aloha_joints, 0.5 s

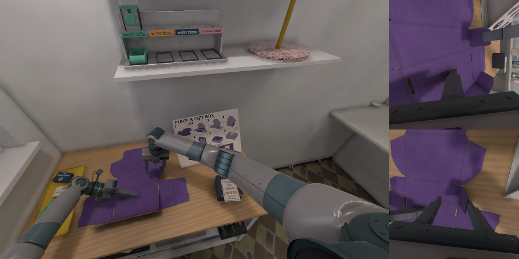R joints 51 5 -62 65 52 -82 53, 655 44 72, 1 19 -98, -7 -98 -19, 73. L joints 28 30 -37 66 91 -73 -1, 579 168 16, -5 -75 -66, -5 -66 75, 0. Torso joints 907. Base. Camera 131 -24 819, 71 -22 -67, -30 -96 0
[0.495, 0.520, -0.650, 1.160, 1.580, -1.268, -0.017, 0.00, 0.890, 0.085, -1.085, 1.128, 0.907, -1.430, 0.926, 0.57, 0.907, 0.000, 0.000, 0.000]

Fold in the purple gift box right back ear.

[0.494, 0.510, -0.667, 1.143, 1.553, -1.257, -0.018, 0.00, 0.925, -0.122, -1.105, 0.843, 0.857, -1.345, 0.894, 0.57, 0.906, 0.000, 0.000, 0.000]
